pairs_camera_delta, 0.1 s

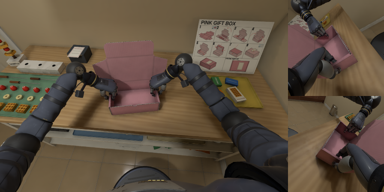R 67 -6 683, 0 61 79, -99 9 -8, 0, tips 15 38 123, 16 57 124, 6 45 62, -10 43 56, -22 42 51. L -166 15 667, 1 59 81, -99 10 -6, 1, tips 16 -31 124, 17 -49 125, 6 -45 63, -10 -43 56, -22 -42 51. Base. Head -8 54. Camera 601, 0 -59 -81

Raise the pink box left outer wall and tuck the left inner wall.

R: position x=+2 y=+8 z=+3 rotation rx=-0.5 ry=+1.6 rz=+1.3 grip=+1 thumb thumb_x=+3 thumb_y=+16 thumb_z=-6 index index_x=+3 index_y=-18 index_z=-7 middle middle_x=+0 middle_y=+0 middle_z=+2 ring ring_x=+0 ring_y=+0 ring_z=+0 little little_x=+0 little_y=+0 little_z=+0 | L: position x=-3 y=-3 z=+3 rotation rx=+0.0 ry=+0.8 rz=+1.8 grip=-1 thumb thumb_x=+1 thumb_y=-16 thumb_z=-5 index index_x=+4 index_y=+20 index_z=-9 middle middle_x=+0 middle_y=+0 middle_z=+0 ring ring_x=+0 ring_y=+1 ring_z=+0 little little_x=+0 little_y=+0 little_z=+0 | base forward=+0 left=+0 turn_left=+0.0
